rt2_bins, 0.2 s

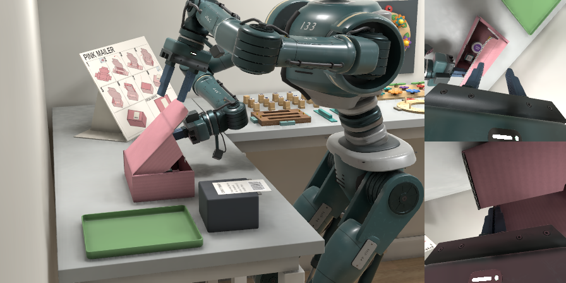R 463 -98 889, 97 -4 -25, 4 100 1, 2. L 454 45 1040, 39 1 -92, 86 36 36, 49. Base. Camera 754 1653 1384, -23 -93 -27, -97 24 -2

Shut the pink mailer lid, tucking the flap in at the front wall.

0 128 128 128 128 128 128 255 135 110 125 139 141 95 135 128 128 128
